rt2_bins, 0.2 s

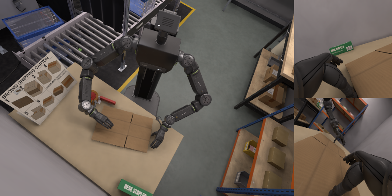R 537 -210 832, 10 36 -93, 24 90 37, 81, tips 13 -10 103, 18 89 104, 3 89 105, -10 90 102, -23 87 86. L 570 137 808, 37 -43 -83, -92 -5 -39, 81, tips 13 10 102, 17 -88 105, 3 -90 105, -11 -90 102, -24 -88 86. Base. Camera 899 -40 1972, -50 5 -87, -21 96 18

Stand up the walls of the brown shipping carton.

0 128 127 128 128 128 128 0 128 128 128 128 128 128 128 128 128 128 128 128 128 128 128 128 128 128 128 128 128 1 130 128 128 128 128 128 128 128 128 128 128 128 128 128 128 128 128 128
